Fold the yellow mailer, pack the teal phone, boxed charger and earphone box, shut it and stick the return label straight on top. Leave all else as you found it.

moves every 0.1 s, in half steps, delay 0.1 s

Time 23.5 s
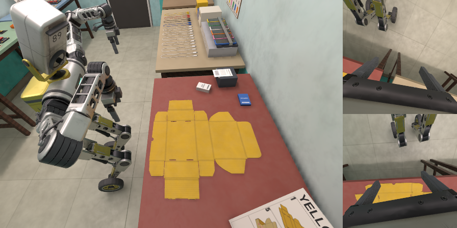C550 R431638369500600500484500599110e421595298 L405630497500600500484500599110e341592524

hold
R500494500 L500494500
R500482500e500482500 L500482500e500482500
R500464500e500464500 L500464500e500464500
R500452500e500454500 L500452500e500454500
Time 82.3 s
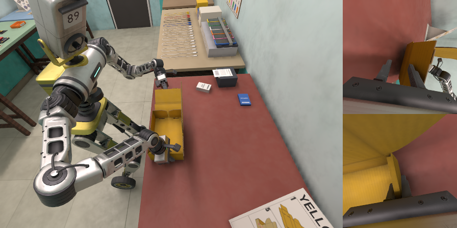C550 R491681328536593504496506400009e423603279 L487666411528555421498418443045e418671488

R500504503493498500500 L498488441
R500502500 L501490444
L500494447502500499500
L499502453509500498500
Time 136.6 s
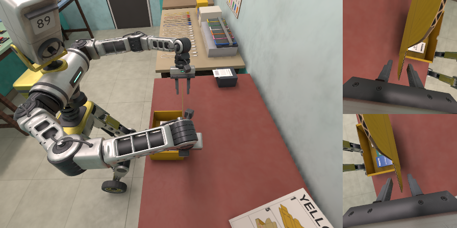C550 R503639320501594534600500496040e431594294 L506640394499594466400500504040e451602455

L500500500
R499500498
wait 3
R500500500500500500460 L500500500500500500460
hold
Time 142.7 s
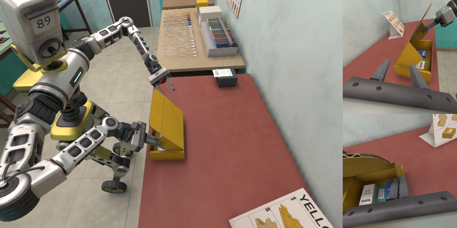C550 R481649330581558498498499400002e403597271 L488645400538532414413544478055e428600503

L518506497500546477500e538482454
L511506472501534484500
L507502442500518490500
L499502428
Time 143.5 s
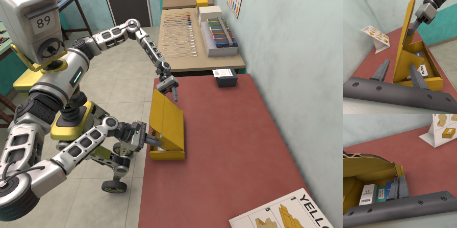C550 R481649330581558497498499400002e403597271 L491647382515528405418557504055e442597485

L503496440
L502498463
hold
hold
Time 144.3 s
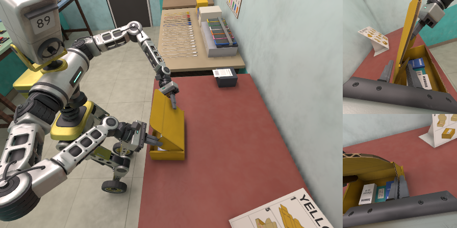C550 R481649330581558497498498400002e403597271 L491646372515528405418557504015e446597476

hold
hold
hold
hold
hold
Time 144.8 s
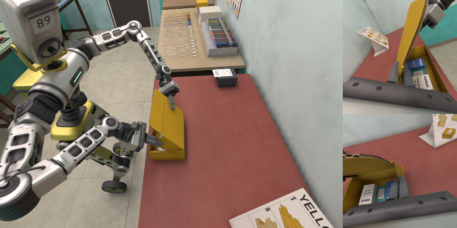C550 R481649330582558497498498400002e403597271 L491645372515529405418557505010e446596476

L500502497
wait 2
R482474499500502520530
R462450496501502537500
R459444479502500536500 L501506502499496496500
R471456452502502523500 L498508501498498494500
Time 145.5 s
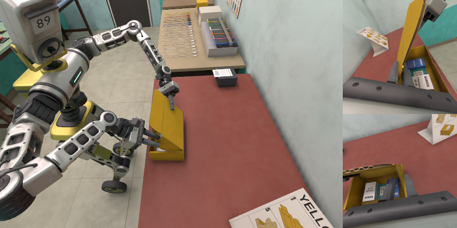C550 R477644330573568497497498400032e401593271 L491645372514529405418557505010e446596476

R486462435504502515500 L497508502498498491500
R502462433501502512500 L496508501498498491500
R519452456500502523500 L496508501497498490500
R532438489501502537500 L494510502499500488500
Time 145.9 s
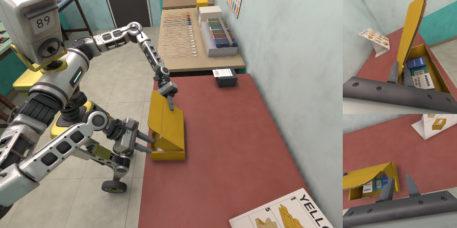C550 R473635318564577498497500400032e389595267 L490646372517528405421561504010e445599478

R530442527502502539500e574422545 L496508501498500491500
R517460555500500530500 L497508502498500494500
R505482576500500520500 L497508502498500494500e498508504
R497500592501500514500
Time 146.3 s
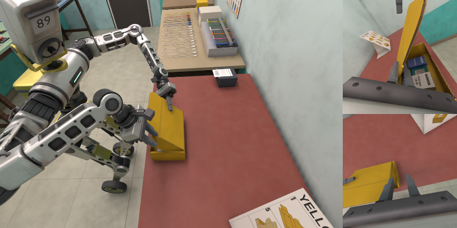C550 R479623324541591498496500400032e406579277 L489647372519526405426567504010e445602480

R492508599500500510500 L498506501498500497500
R490508603502500509500 L498506501499500496500
R490508603502500509500
R492508602500500510500e551470571 L500506503499500498500
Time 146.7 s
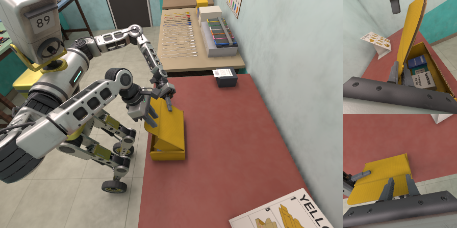C550 R477624345533594499496500400032e418573289 L488648372519525405428569504010e445603480

R492508602500500510500 L498506501499500496500
R490508600502500509500
R481518572502500506500 L500506503499498498500
R474528535 L500506503499498498500
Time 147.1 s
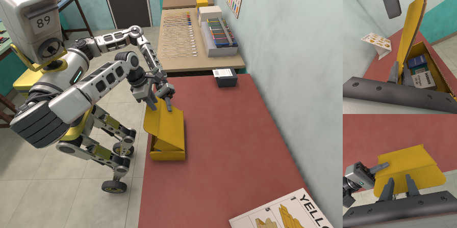C550 R476626365527596499496500400032e426569302 L488648372520525405429571504010e445604481

R468538511501500502500 L498506501500500497500
R468542504 L498506501500500497500
R474548502499500496500 L501504502499500498500
R484554499499500488500 L501502502498498497500
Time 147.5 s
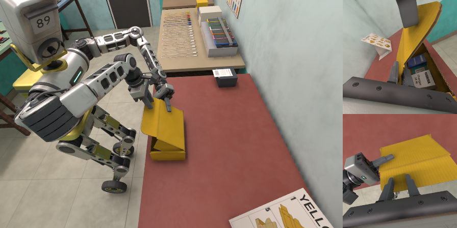C550 R470633370526597499496500400032e428570304 L487649372520524405431573504010e444606481

R498558497500500480500e503506500 L503500500498498497500
R510556497498500471500 L500498500e500498500
R520554497498500464500 L497502500498500497500
R528552497499500463500 L493506500497500490500
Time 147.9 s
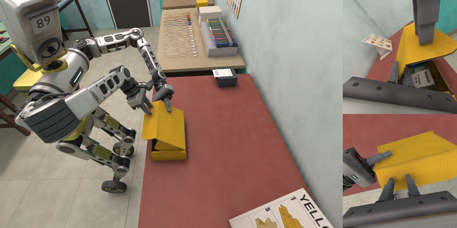C550 R468643370541591498496500400032e429571304 L487650372522524405434575503010e444607482

R525552496498500464500 L487512500497500482500
R518552497496500465500 L483520500497502472500
R499548498499500468500 L477528500497502462500e476576515
R484538499500502473500 L476534501497502457500
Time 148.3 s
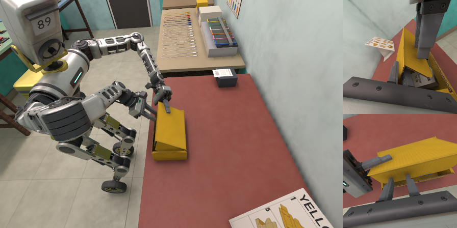C550 R472654369563578497496500400032e434577308 L486652372526519405445584502010e442617485

R486522501500502483500 L480526500497502470500
R496508501498500491500
R503500498499500496500 L494504499499502498500
hold
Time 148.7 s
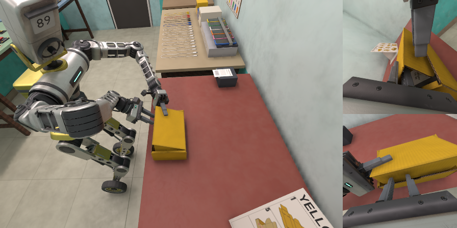C550 R469660370572569497496500400032e438582312 L484657372529513405464593502010e437628486

hold
R486484498500502513500
R469466496501502524500e473458478
R482456486499500526500
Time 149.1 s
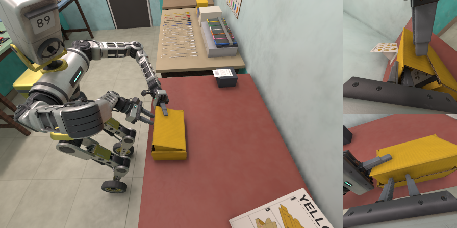C550 R467659370570571497496500400032e437580311 L483657372529513405464593502010e437628486

R508454477500500523500
R524452472501500522500
R530454473502500519500
R532474473502500519500
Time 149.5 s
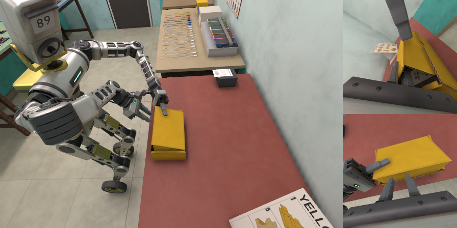C550 R467649365556583497496500400032e429573302 L483657372528513405464593502010e438628486

R535498473501500522500
R541524474500500523500
R538538477498500521500
R522528486500500513500
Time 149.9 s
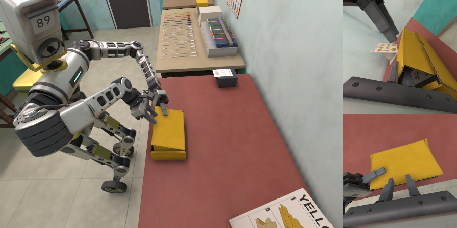C550 R476649359541591498496500400032e427576297 L483657372528513405464593502010e438628486

R508510494
R502500499
hold
L497502500498500501513
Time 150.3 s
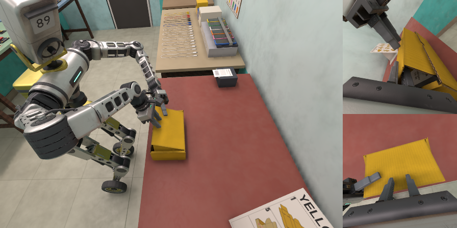C550 R477651358537593498496500400032e428577297 L483657372528513405464593502010e438628486

hold
L500500500
hold
L502500503
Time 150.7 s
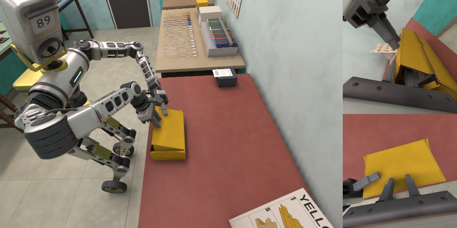C550 R477651358538593498496500400032e428577297 L483657372528513405464593502023e437628486

L502500523
L503500543
R498502501 L501498554
L501500554
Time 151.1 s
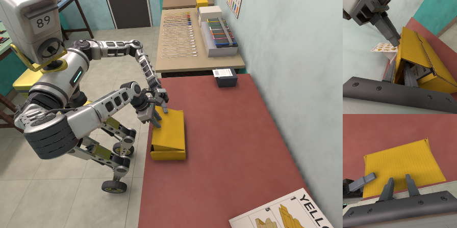C550 R478651358538593498496500400032e428577297 L483657377528512405464593501023e436626489

R497504500 L503498553
R497508500 L501498554
R493524500501500504500e504504505 L502494559
R487542500500500510500 L503488560
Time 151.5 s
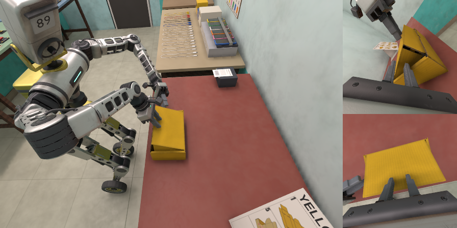C550 R477652358538593498496500400032e428577298 L483657390528512405464593501023e431619498

R487548500501500512500 L503484558
R490544500501500512500 L503480553
R493540500501500512500 L500480550
R496534501500500510500 L500480543
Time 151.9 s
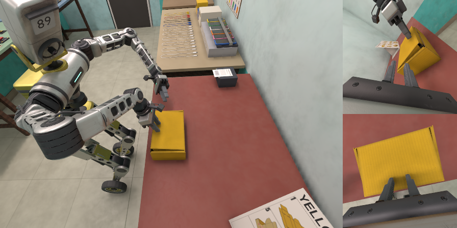C550 R475660358531595499496500400032e430580298 L484653401528512405464593501023e428614503

R498522501500500507500 L501488524
hold
hold
hold
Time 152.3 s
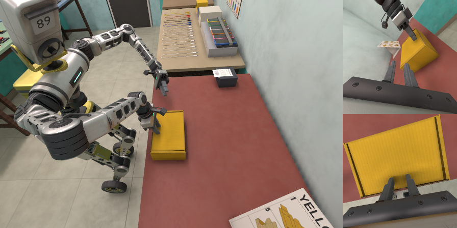C550 R474665358526597499496500400032e432583299 L484651407528512405464593501023e425611506

R494476499
R490450500
R490434500e480464493
R490438500
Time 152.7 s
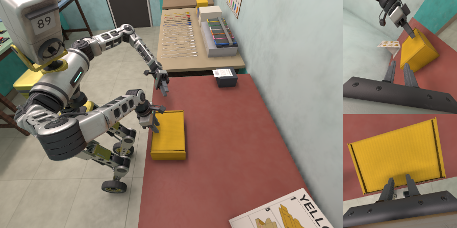C550 R473660358526597499496500400032e430581298 L484651407528512405464593501023e425611506

R493462500 L501500502
hold
L500500500
R502500499
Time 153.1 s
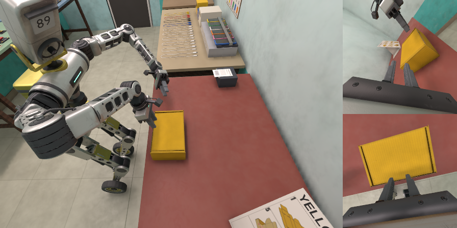C550 R472652358526597499496501400032e427576297 L484651407528512405464593501023e425611506

B501500500
B508500502
B522500505
B537500509
B548501511
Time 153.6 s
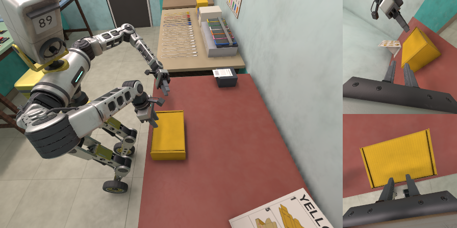C550 R475651359526597500497500400032e432576297 L487650408529512405464593501023e428611506

B555501513
B558501513
B557500513
B550500511
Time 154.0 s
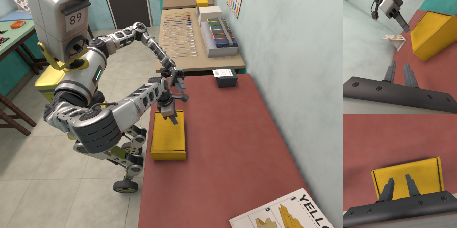C550 R500651363526597500500500400032e458576300 L510651412532512406464593500023e447611508

B539500509
B525501506
hold
hold
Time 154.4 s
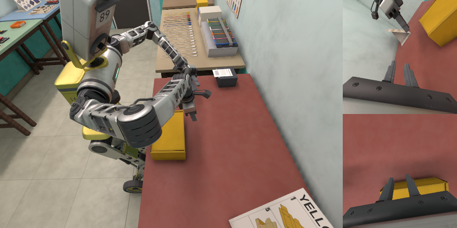C550 R519652366525597501503500400032e478576302 L528651416535512407464593499023e461610510

hold
hold
hold
hold
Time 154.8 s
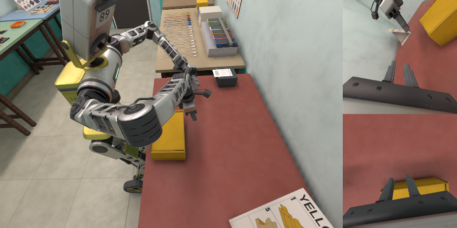C550 R518652366526597501503500400032e478576302 L527651416535512407464593499023e461610510

hold
L502498513482494513508
L506494525464486525500
L508494534456484531500
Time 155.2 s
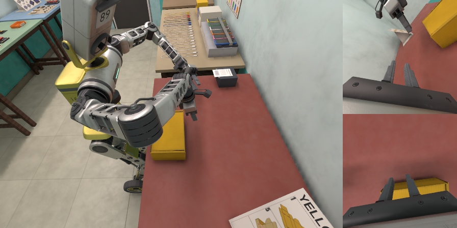C550 R518652366526597501503500400032e478576302 L528651418537507407458590490031e461612511

L509494531456484531500
L509494531457484530500
L509494531457484530500
L509492531456484531500
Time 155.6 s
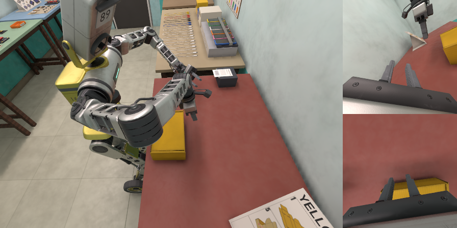C550 R518652366526597501503500400032e478576302 L530649425549487414442570457031e456619513

L506492531456484531500
L507494532457482530500
L509494531457482530500
L507494530456484528500
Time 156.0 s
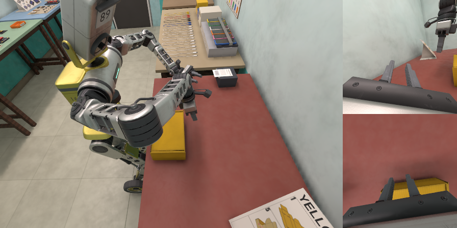C550 R518652366526597501503500400032e478576302 L531648431563474427437537432031e452624514

L507494530456484528500
L507494532456484531500
L509492531456484531500e489500506
L509494531457484530500
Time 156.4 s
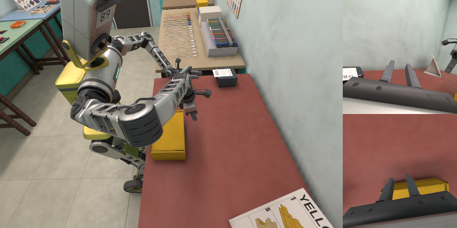C550 R518652366526597501503500400032e478576302 L533646439579470447443493418031e448627515

L510496530457484530500
L510498530457484530500
L510498530457484530500
L512500529457484530500
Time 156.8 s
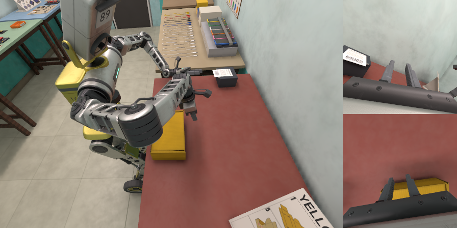C550 R518652366526597501503500400032e478576302 L536645446591475467459455421031e446627516

L510506527456484531500
L510510527456484531500
L512510526457484530500
L514512525459484531500
